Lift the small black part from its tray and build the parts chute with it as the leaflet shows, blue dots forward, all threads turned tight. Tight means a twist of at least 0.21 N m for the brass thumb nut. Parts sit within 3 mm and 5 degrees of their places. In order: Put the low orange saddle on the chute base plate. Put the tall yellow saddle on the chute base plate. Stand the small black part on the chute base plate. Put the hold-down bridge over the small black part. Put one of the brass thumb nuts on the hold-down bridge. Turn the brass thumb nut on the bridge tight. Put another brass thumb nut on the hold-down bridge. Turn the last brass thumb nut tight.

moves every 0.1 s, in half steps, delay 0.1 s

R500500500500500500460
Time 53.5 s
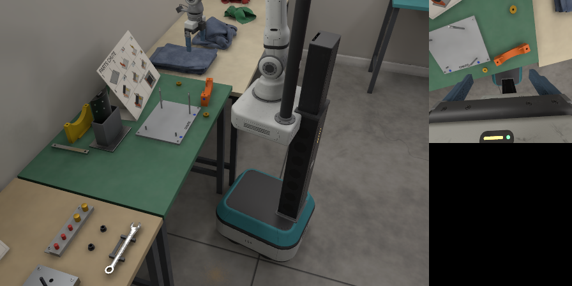C542 R477708655500600499550500587110e555610625

R504510503500502500460
R506524508498506501460
R512546514496522500460
R517568520491544500467
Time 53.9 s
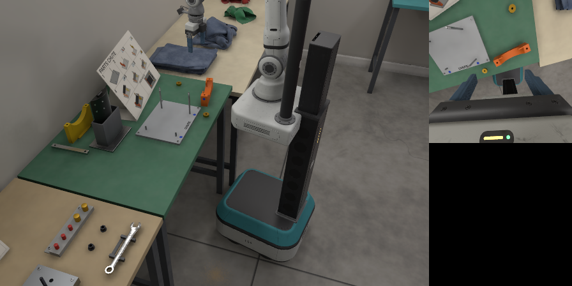C542 R478711656500600498553501585089e555610626

R520582526488558499500
R523588526486564499500
R523592526486564496500
R522594525486562494500
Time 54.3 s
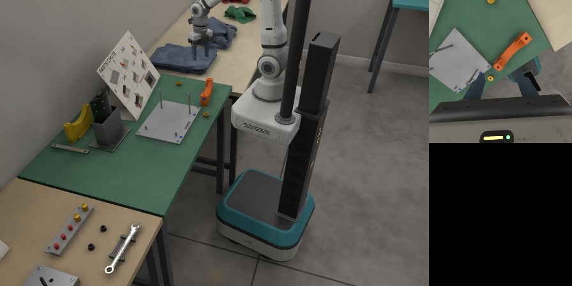C542 R483731662498599488586507550060e544612633

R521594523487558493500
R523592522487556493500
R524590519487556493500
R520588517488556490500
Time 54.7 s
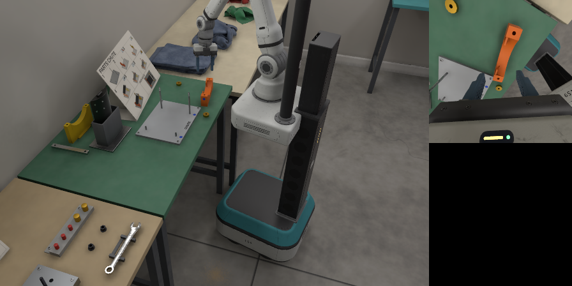C542 R488751666497598479599505509060e532618647

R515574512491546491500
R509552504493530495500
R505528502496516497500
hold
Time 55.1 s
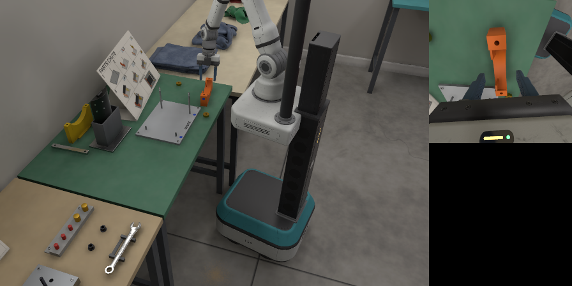C542 R490762668496597474599500485060e525623655

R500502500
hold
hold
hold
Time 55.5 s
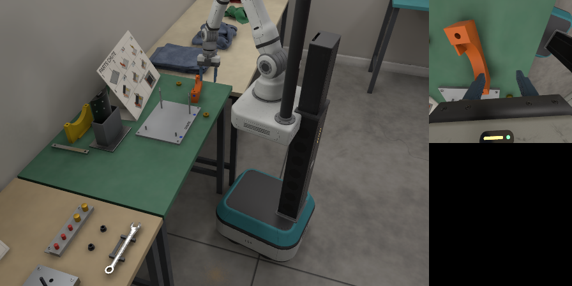C542 R490763668496597474599500484060e524624656

R496498500
R481492503506498499500
R461486507512498498500
R435486514525496496500
